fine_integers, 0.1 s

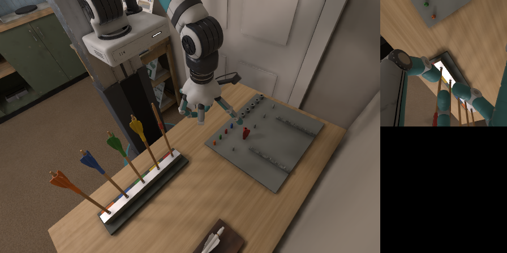R 590 -61 274, -9 0 -100, 6 -100 -1, 24, tips 0 -20 133, 113 -37 129, 11 16 133, -11 16 133, -111 -36 131. Base. Camera 889 -357 718, -50 41 -76, 72 68 -11
58998,-6085,27400,-31331,-929,1464,2358,0,-1971,13279,11274,-3690,12898,1127,1645,13292,-1140,1610,13294,-11108,-3593,13090,0,0,0

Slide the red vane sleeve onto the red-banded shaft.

60962,-1360,23697,-31352,-655,1347,2344,0,-1914,13278,11283,-3702,12885,1128,1660,13287,-1163,1542,13288,-11335,-3661,12858,1,12,1
